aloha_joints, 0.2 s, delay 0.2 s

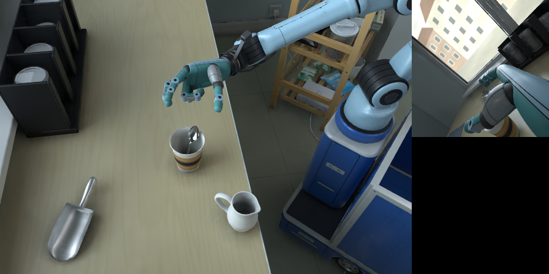R joints -46 -32 76 73 121 43 -47, 577 600 200, -48 88 -7, 87 48 8, 102, tips 18 -4 148, 28 117 150, 7 116 149, -12 48 79, -25 46 71. Camera 183 1082 873, 36 -49 -79, -80 -60 1
[-0.798, -0.560, 1.324, 1.275, 2.116, 0.759, -0.815, 0.90, 0.018, -0.004, 0.148, 0.028, 0.117, 0.150, 0.007, 0.116, 0.149, -0.012, 0.048, 0.079, -0.025, 0.046, 0.071]

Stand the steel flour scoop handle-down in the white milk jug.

[-0.921, -0.471, 1.164, 1.253, 1.917, 0.405, -0.784, 0.80, 0.018, 0.002, 0.149, 0.028, 0.113, 0.150, 0.007, 0.113, 0.149, -0.012, 0.048, 0.078, -0.025, 0.047, 0.070]
